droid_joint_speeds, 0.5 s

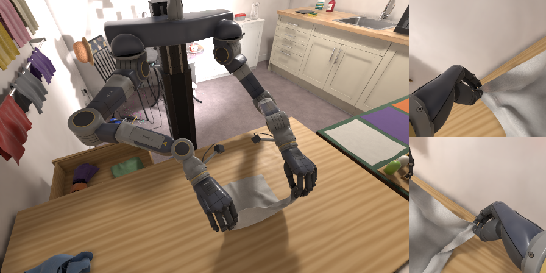R joints 34 77 -98 82 14 -39 80, 680 -87 909, 46 15 -88, 87 12 47, 0, tips 16 43 122, 21 56 125, 4 54 124, -13 52 122, -28 53 109. L joints 35 46 -59 83 15 -44 32, 684 149 905, 47 -13 -88, -88 7 -48, 0, tips 14 -43 123, 21 -55 125, 4 -54 124, -13 -50 122, -28 -52 110. Torso joints 531. Base. Camera 879 -232 1449, -69 27 -67, 39 92 -3

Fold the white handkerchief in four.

[0.20, -0.11, -0.07, 0.41, -0.21, -0.23, 0.10, 1.00, 0.000, 0.000, 0.000, 0.000, 0.000, 0.000, 0.000, 0.000, 0.000, 0.000, 0.000, 0.000, 0.000, 0.000, 0.000, 0.16, -0.21, -0.07, 0.27, -0.11, -0.08, -0.03, 1.00, 0.000, 0.000, 0.000, 0.000, 0.000, 0.000, 0.000, 0.000, 0.000, 0.000, 0.000, 0.000, 0.000, 0.000, 0.000, 0.000, 0.000, 0.000, 0.000]
